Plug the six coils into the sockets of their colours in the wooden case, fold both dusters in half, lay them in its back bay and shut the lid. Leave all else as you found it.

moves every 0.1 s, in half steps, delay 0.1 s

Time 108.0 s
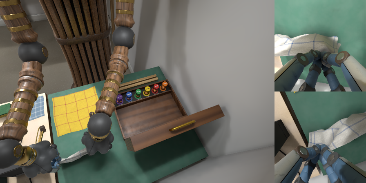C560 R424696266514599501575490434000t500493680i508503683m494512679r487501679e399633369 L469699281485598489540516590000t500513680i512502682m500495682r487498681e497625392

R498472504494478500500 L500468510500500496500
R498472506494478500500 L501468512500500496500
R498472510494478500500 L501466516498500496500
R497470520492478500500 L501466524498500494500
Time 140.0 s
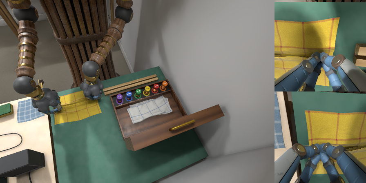C560 R398722342513599505591490460002t500490679i509500681m497512681r487504678e367637439 L448722362487599495539509592000t500508681i508499683m497494682r489503677e495641461

R502458502 L500458502i440501447
R502460504 L500460502
R502466502 L500466502t500474482i459501470m504538472r531496479
R500476502 L500478502i463501468m504533470
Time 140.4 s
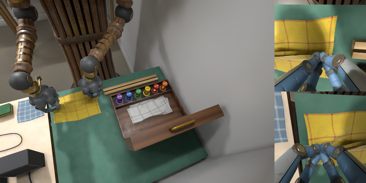C560 R399714342513599505591490460002t500490679i509500681m497512681r487504678e366636440 L448714362487599495539510592000t500508681i508499683m496495682r488504677e495641462

L500490502t500474482i464501469m503532471r530496479
Lt500475482i465502469m503532471r529497479
Li465503471m503533473r528497479
Lt500483488i473504480m504526481r521498486
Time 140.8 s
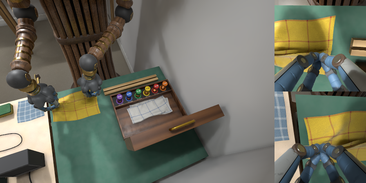C560 R399712342513599505591490460002t500490679i509500681m497512681r487504678e367636440 L448712362487599495539509592000t500507679i510497681m497492680r488502677e495641462

Lt500489493i482505488m504517489r512497493
L500500500t500493495i487505491m505511492r507497496
R502502502 L492506494t500503498i498505495m505500496r497497499
R502506502 L483512485500498502500t500522501i519505499m505479500r479497502
R500508502 L481518483t500531501i533504499m504464502r467497503
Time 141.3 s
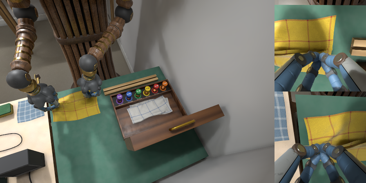C560 R399712342513599505591490460002t500490679i509500681m497512681r487504678e367636440 L447713361487599495539509592000t500509679i512498680m498491679r487502676e495642461

R500512502 L483520487t500526499i532501500m502466501
R500516502 L488524496498498500500t500518499i521500500m500479500r483500501
R500518502 L496526500i508499500m499492499
R502516502 L500526502r499501500
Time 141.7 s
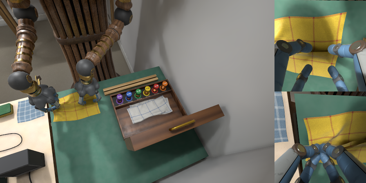C560 R399716342513599505591490460002t500490679i509500681m497512681r487504678e367636440 L444718358487599495538510592065t500541678i544502679m502457679r455499679e494642457

R502514502 L502524500t500501500i500499500m499500500r501501500
R502508502 L502520502i499499500
L500514502t500499500
L500512502r501500500
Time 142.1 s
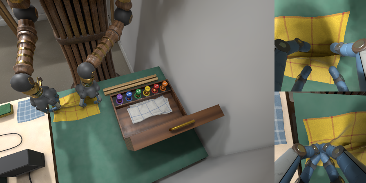C560 R399719342513599505591490460002t500490679i509500681m497512681r487504678e367636439 L444723358487599495537510592068t500544679i544501679m501456679r456500679e494642456

L502510502m499501500
R500500502
Li499500500r501500500
hold
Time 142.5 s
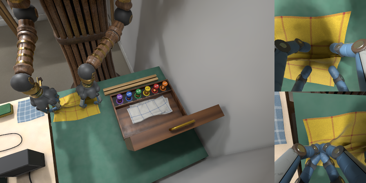C560 R399719342513599505591490460002t500490679i509500681m497512681r487504678e367636440 L444725358487599494537510592066t500543679i544500679m500457679r457500679e494642456

L500502502
Lt500498500i497499500m500503500r502501500
L502502504t500496500i495499500m500505500r504500500
L506504506m500505500
L506504504t500496500i495500500m500505500r504500500
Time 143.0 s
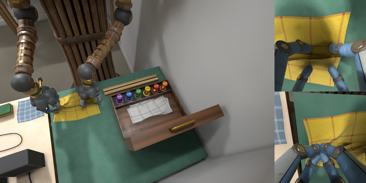C560 R399719342513599505591490460002t500490679i509500681m497512681r487504678e367636439 L444725358487599495537510592060t500540678i539500679m500461679r459499679e494642456

L506502502t500496500i495500500m500505500r504501500
L506502504t500496500i495500500m500506500r504502500
L508504504t500496500i495500500m500506500r504502500
Lt500496501i495500500m500506500r504502501
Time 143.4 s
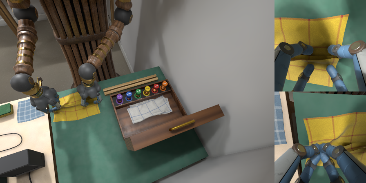C560 R399719342513599505591490460002t500490679i509500681m497512681r487504678e367637439 L445725358487599495538510592051t500536678i534500679m500466679r463498678e495642457

L508502502t500496501i495500500m500506500r504502501
L508504502t500496500i495500500m500506500r505502500
L508504504t500494500i495500500m500506500r506502500
L508504504t500495500i495500500m500506500r505502500
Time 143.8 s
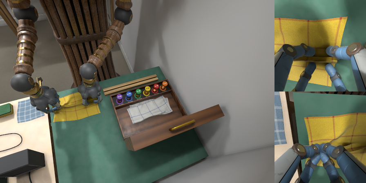C560 R399719342513599505591490460002t500490679i509500681m497512681r487504678e367637439 L446725359487599495538510592037t500531679i528500679m500474679r469499679e495642458

Lt500495500i494500500m500506500r505501500
L506504504t500495500i494500500m500506500r505501500
L508504504t500495500i494500500m500506500r505501500
L508504504t500495500i494500500m500507499r505501500
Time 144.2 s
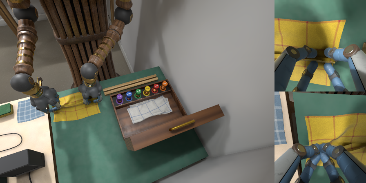C560 R399719342513599505591490460002t500490679i509500681m497512681r487504678e367637439 L447725359487599495537510592026t500525679i522500679m500479680r474499679e495642458

L506504504t500495500i494500500m500507499r505501500
L506504504t500495500i494500499m500507499r506502500
L506504504t500495500i494500500m500506500r506502500
Lt500494500i494500500m500506500r506502500
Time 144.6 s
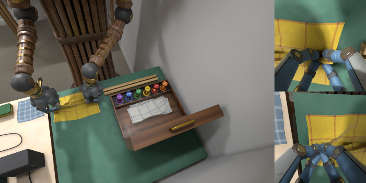C560 R399719342513599505591490460002t500490679i509500681m497512681r487504678e367637439 L448725359487599495537510592013t500519679i516500679m500487680r480498680e495642459

Lt500494499i494500499m500506499r507502499
L502504504t500494499i492500498m501509500r507502499
Lt500494500i491499499m501509500r502502499
Lt500495500i490498500
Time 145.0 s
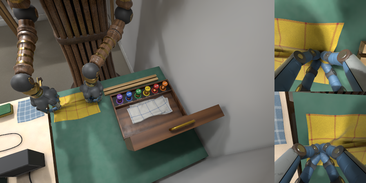C560 R399719342513599505591490460002t500490679i509500681m497512681r487504678e367636439 L448725359487599494537510592002t500513679i514503682m499491682r483499680e495642459

Lt500494500i495497497m501503497
R500498502 Lt500493499m502502496
Lt500492499
Lt500490496i483498493m502515494r511501495
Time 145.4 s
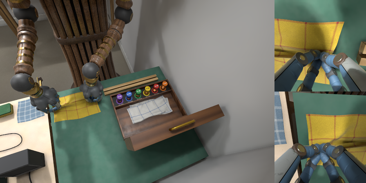C560 R399719342513599505591490460002t500490679i509500681m497512681r487504678e367636439 L448725359487599494538511592000t500509681i513502682m498490682r482499680e495642460

Lt500479485i462499479m502538479r530501481
L500504504t500467473i443499460m502556459r546502464
L500502504t500461468i437498449m502561448r550501457
L500496504r548501458
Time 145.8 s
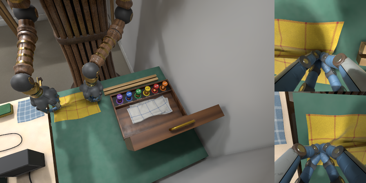C560 R399719342513599505591490460002t500490679i509500681m497512681r487504678e367636439 L448725359487599494538511592000t500509680i511502684m497492683r486499678e495642460

L500490502i438498447m503560447
R500496502 L500480502
R500492502 L500470502i438498446
R500482502 L500462502
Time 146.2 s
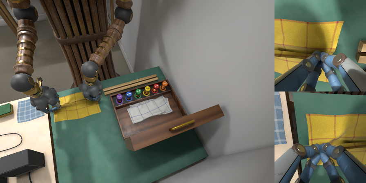C560 R399718342513599505591490460002t500490679i509500681m497512681r487504678e367636440 L448721360487599494537510592000t500509680i510502684m497492683r486499678e495642460

R500472502 L500456502
R500472502 L500460502
R502476502 L500470502
L502484502
